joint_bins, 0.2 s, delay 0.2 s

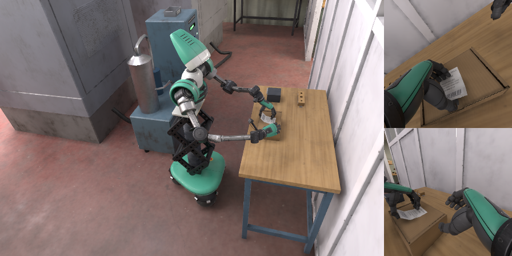R joints 44 42 -30 72 117 -52 -28, 607 -185 168, 2 78 -63, 85 32 42, 50, tips 15 15 125, 21 79 126, 4 79 125, -12 80 122, -28 82 109. L joints 48 12 -43 91 17 -84 48, 573 2 112, 1 -14 -99, -100 -1 -1, 60, tips 15 -4 122, 21 -79 125, 4 -80 125, -13 -80 122, -28 -82 109. Torso joints 300. Base. Camera 610 -1593 1302, -29 72 -63, 95 30 -9

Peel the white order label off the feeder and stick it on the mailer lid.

128 128 128 128 128 128 128 134 128 128 128 128 128 128 128 128 128 128 128 128 128 128 128 130 126 128 119 133 127 126 135 128 126 128 128 128 128 128 128 128 128 128 128 128 128 128 128 128 128 128
